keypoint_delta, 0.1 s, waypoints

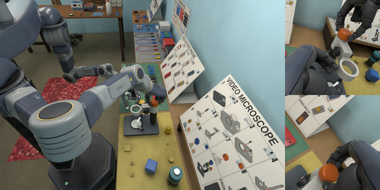R 61 542 497, 0 100 0, 89 0 45, 32, tips 14 22 124, 24 69 126, 6 69 126, -10 43 56, -22 41 51. L -55 597 532, 15 50 -85, -99 0 -17, 30, tips 15 -24 124, 24 -70 126, 6 -69 125, -10 -40 66, -22 -39 60. Base. Camera 739, 0 71 71, 100 -1 0

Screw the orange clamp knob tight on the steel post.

R499500501511500533490500466t505519496i499488497m500489496r500500500l501500500 L499500501495500498504500499t500500500m500500500r500500500l501500500 B500500500
